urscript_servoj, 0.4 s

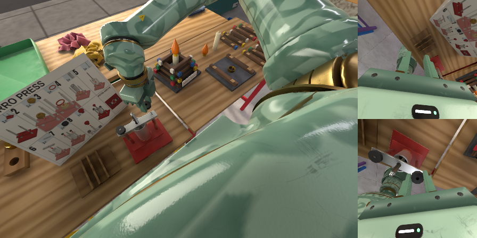R joints 110 32 -113 121 -111 84 -153, 375 -113 236, 0 0 -100, 58 -82 0, 29. L joints 138 60 -124 118 141 -102 125, 398 295 353, -1 0 -100, 67 -74 0, 33. Torso joints 368. Base. Head -39 62. Camera 106 -40 613, 36 -30 -88, -63 -78 0
servoj([1.9263, 0.5580, -1.9652, 2.1178, -1.9399, 1.4691, -2.6705]) # right
rq_move(188) # right
servoj([2.4056, 1.0541, -2.1700, 2.0660, 2.4574, -1.7743, 2.1778]) # left
rq_move(178) # left
set_torso([0.368])
set_base([0.000, 0.000, 0.0000])
set_head([-0.6827, 1.0843])

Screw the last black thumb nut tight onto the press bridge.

servoj([1.9017, 0.5622, -1.9813, 2.1572, -1.9814, 1.4506, -2.6177]) # right
rq_move(255) # right
set_base([0.000, 0.000, 0.0004])
